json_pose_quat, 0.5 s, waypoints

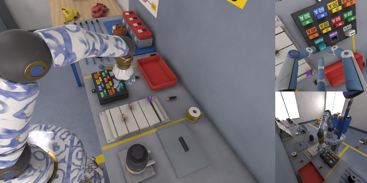R 411 343 97, -5 23 -97, 62 77 15, 32, tips 0 -24 147, 21 12 147, -21 12 147. Camera 384 -188 677, 13 62 -77, 99 -14 5
{"arm": {"position": [0.411, 0.343, 0.097], "rotation": [0.060, -0.324, -0.939, -0.100], "gripper": 0.032, "thumb": [0.000, -0.024, 0.147], "index": [0.021, 0.012, 0.147], "middle": [-0.021, 0.012, 0.147]}}

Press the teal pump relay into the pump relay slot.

{"arm": {"position": [0.410, 0.348, 0.100], "rotation": [0.038, -0.612, -0.789, -0.033], "thumb": [0.000, -0.025, 0.147]}}
